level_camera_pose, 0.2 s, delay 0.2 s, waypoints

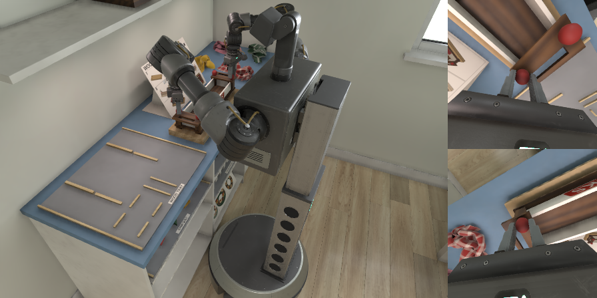R 69 806 1512, 0 100 0, -57 0 -82, 27. L -188 810 1169, 1 100 0, 14 0 -99, 28. Base. Camera 948, 2 67 74, 100 -3 0
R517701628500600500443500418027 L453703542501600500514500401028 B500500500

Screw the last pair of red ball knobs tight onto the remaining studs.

R517702628500600500434500425000 L453702542501600500514500401000
